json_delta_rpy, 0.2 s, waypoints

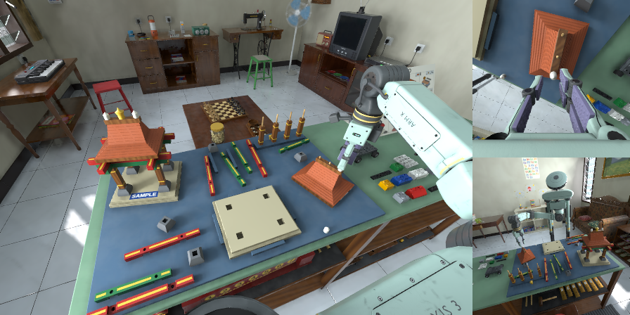R 673 -366 154, 0 0 -100, 74 -67 0, 30. Base. Camera 240 -5 567, 75 -4 -66, -6 -100 0

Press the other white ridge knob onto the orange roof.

{"arm": {"position": {"x": -23.4, "y": 12.3, "z": 15.0}}, "base": {"forward": -0.2, "left": -0.1, "turn_left": 0.0}}
